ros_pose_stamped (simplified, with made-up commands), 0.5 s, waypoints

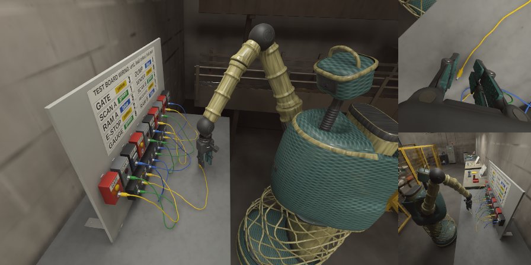R 565 -31 79, -3 4 -100, 80 61 0, 33. Base. Camera 540 746 831, 6 -81 -58, -100 -10 2
pose: {position: {x: 0.5646, y: -0.0313, z: 0.0790}, orientation: {x: -0.444, y: -0.896, z: -0.010, w: 0.022}}
gripper: {position: 0.0331}
base: {forward: 0.0000, left: 0.0000, turn_left: 0.000}

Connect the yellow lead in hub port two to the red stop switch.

pose: {position: {x: 0.5754, y: -0.0515, z: 0.0573}, orientation: {x: -0.424, y: -0.905, z: -0.010, w: 0.022}}
base: {forward: 0.0000, left: 0.0001, turn_left: 0.000}
